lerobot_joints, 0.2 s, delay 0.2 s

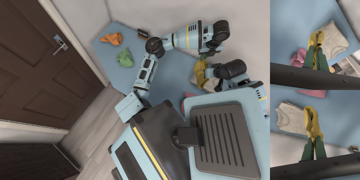R joints 136 -7 -72 69 90 -87 19, 514 170 1059, 20 34 -92, -86 51 0, 7. L joints 145 39 -88 78 103 -109 -79, 571 268 1061, 1 1 -100, 86 -50 0, 9. Torso joints 324. Base. Camera 23 52 1746, 13 38 -92, 84 -54 -10
{"right_j1.pos": 136.4, "right_j2.pos": -7.5, "right_j3.pos": -72.2, "right_j4.pos": 69.1, "right_j5.pos": 89.5, "right_j6.pos": -87.5, "right_j7.pos": 19.5, "right_grip.pos": 7, "left_j1.pos": 145.0, "left_j2.pos": 38.7, "left_j3.pos": -88.4, "left_j4.pos": 78.0, "left_j5.pos": 103.5, "left_j6.pos": -108.7, "left_j7.pos": -78.5, "left_grip.pos": 8, "t1.pos": 323.9, "forward.pos": 0.0, "left.pos": 0.0, "turn_left.pos": 0.0}

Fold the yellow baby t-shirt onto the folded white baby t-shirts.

{"right_j1.pos": 136.1, "right_j2.pos": -7.3, "right_j3.pos": -72.0, "right_j4.pos": 69.3, "right_j5.pos": 89.3, "right_j6.pos": -86.9, "right_j7.pos": 20.3, "right_grip.pos": 6, "left_j1.pos": 144.8, "left_j2.pos": 38.0, "left_j3.pos": -88.4, "left_j4.pos": 77.0, "left_j5.pos": 103.0, "left_j6.pos": -108.8, "left_j7.pos": -80.2, "left_grip.pos": 7, "t1.pos": 323.9, "forward.pos": 0.0, "left.pos": 0.0, "turn_left.pos": 0.0}
